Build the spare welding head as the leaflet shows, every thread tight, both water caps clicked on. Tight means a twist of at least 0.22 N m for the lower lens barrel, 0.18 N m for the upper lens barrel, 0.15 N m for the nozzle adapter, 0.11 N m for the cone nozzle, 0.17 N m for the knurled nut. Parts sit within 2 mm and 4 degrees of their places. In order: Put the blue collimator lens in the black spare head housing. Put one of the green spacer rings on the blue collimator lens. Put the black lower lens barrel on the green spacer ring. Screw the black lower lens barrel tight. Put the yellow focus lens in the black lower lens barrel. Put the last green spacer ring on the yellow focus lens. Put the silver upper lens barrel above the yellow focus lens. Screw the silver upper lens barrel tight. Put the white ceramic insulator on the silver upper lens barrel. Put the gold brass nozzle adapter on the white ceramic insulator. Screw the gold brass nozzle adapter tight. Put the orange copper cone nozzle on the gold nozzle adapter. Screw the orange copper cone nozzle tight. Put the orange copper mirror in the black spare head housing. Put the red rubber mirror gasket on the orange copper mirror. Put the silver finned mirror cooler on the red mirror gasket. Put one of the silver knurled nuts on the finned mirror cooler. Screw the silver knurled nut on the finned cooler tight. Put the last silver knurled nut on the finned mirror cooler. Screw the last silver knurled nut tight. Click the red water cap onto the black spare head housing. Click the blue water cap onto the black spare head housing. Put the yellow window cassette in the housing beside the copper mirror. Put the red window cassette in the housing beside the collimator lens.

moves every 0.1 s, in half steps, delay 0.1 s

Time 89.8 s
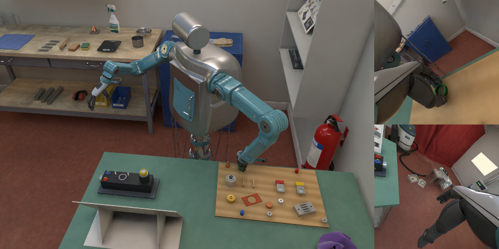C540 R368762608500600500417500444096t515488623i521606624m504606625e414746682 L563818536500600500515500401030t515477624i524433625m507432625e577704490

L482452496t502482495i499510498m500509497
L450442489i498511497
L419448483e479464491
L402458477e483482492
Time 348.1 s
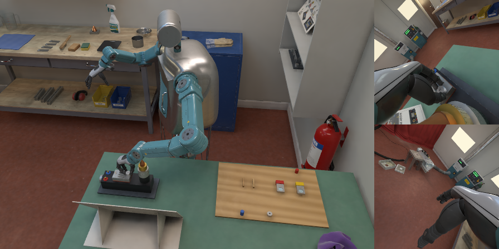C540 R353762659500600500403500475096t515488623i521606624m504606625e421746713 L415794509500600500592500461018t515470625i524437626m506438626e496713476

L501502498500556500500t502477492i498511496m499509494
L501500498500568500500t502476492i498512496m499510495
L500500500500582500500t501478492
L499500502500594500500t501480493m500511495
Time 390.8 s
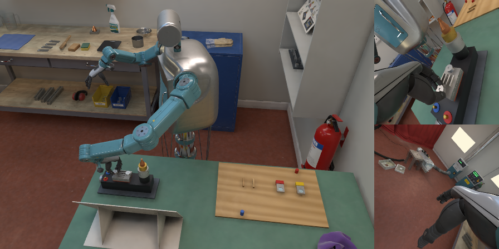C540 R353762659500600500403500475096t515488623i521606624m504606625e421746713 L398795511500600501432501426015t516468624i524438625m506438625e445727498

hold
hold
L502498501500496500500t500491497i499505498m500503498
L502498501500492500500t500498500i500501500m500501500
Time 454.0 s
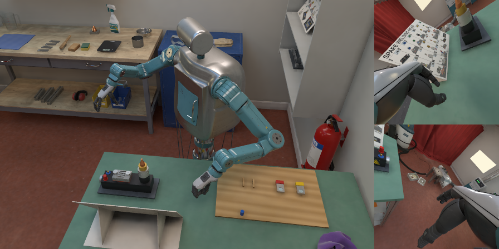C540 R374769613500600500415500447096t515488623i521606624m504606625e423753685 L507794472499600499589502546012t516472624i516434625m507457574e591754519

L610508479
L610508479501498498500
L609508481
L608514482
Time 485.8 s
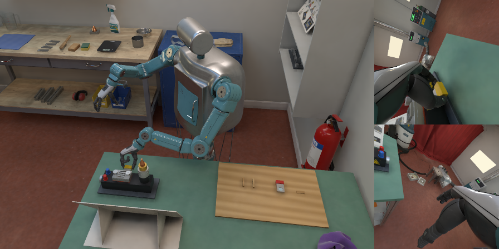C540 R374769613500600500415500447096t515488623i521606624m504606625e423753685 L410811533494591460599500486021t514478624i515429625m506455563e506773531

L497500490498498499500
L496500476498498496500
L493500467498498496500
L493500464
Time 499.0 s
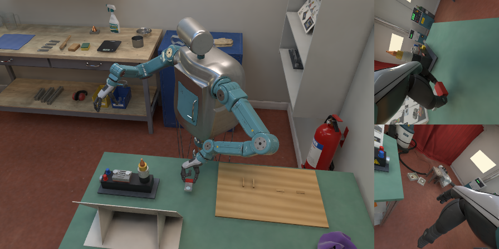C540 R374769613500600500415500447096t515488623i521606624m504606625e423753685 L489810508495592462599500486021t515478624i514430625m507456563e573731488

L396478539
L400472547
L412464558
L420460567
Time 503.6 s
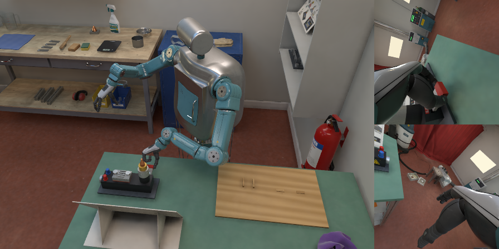C540 R374769613500600500415500447096t515488623i521606624m504606625e423753685 L439811533494591460599500486021t515478624i514430625m507455563e525766505

hold
L499500492
L497500485
L496500482
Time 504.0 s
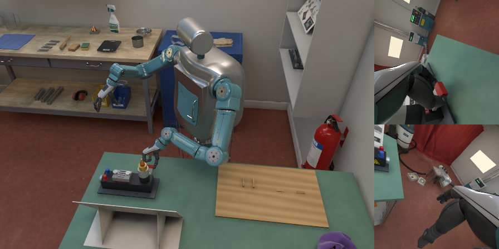C540 R374769613500600500415500447096t515488623i521606624m504606625e423753685 L439811533494591460599500486021t515478624i514429625m507455563e525766505

L498500486
L499500492
hold
hold
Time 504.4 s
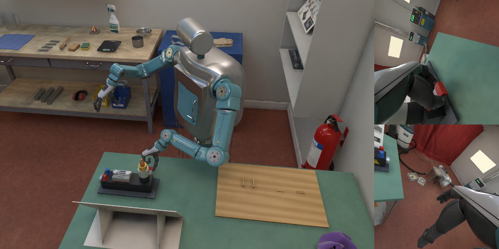C540 R374769613500600500415500447096t515488623i521606624m504606625e423753685 L438811530494591460599500486021t515478624i514429625m507455563e525765504

hold
L499500489498502499500
L498500476
L496500466500502497500
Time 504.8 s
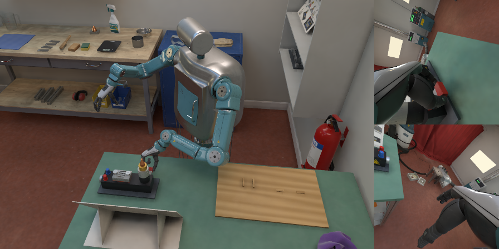C540 R374769613500600500415500447096t515488623i521606624m504606625e423753685 L438811528494591459599499485021t515478624i514429625m507455563e525765503

L495500464500502497500
L496500466
L498500473
L499500479
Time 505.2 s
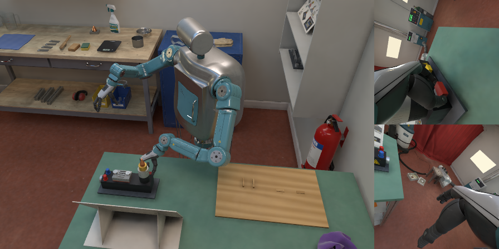C540 R374769613500600500415500447096t515488623i521606624m504606625e423753685 L437811521495591459599498484021t515478624i514429625m507455563e526762500

L498500483
L499500489
hold
Lt500475493
hold
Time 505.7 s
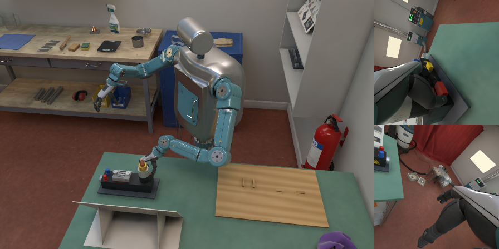C540 R374769613500600500415500447096t515488623i521606624m504606625e423753685 L437811519495591460599498484021t515478624i514429625m507455563e527761499

Lt500481495i504520495
L501500498t500494499i501507499
L500500500t500501500i499500500
L502500501t500501500i499499500
Lt500502500i500499500
Lt500502500i500498500
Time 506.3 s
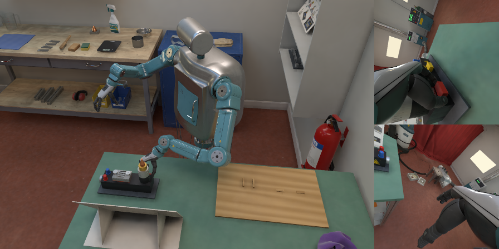C540 R374769613500600500415500447096t515488623i521606624m504606625e423753685 L437811519495591459599498484024t515480624i514427626m507455563e527761499

L500500500t500505500i500495500m500501502
Lt500505500i500494499m500501505
Lm500502507
Li501499500m500501507
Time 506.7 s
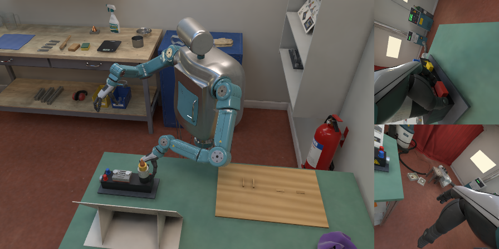C540 R374769613500600500415500447096t515488623i521606624m504606625e423753685 L437811518495591459599498484029t515483624i514422626m507456565e527761499

L500488510m500500506
L503472522e490494497
L504454534
L507442543m500500501
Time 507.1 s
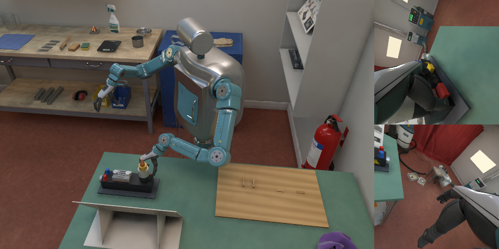C540 R374769613500600500415500447096t515488623i521606624m504606625e423753685 L438808521495591459599498484031t515485624i515421626m507456573e526761499

L507448559
L507462569
L506478561
L507486543
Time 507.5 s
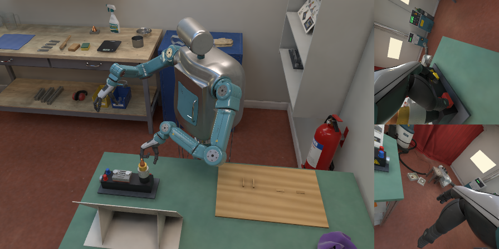C540 R374769613500600500415500447096t515488623i521606624m504606625e423753685 L439798532495591459599498484031t515485624i515421626m506456574e521762502

L504494524
hold
hold
L500500500
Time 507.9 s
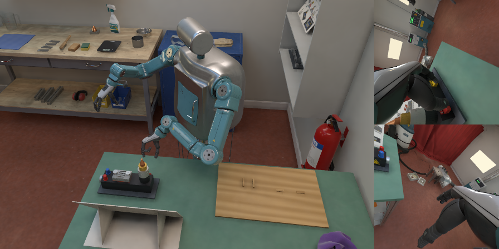C540 R374769613500600500415500447096t515488623i521606624m504606625e423753685 L440796538495591459599498484031t515485624i515421626m506456574e518764505

hold
hold
hold
hold
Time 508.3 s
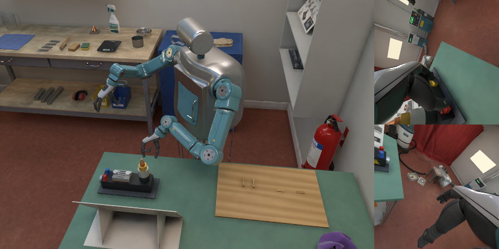C540 R374769613500600500415500447096t515488623i521606624m504606625e423753685 L440796538495591459599498484031t515485624i515421626m506456574e518764505

hold
hold
hold
hold
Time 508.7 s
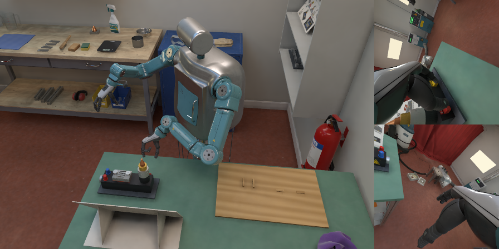C540 R374769613500600500415500447096t515488623i521606624m504606625e423753685 L440796538495591459599498484031t515485624i515421626m506456574e518764505

done
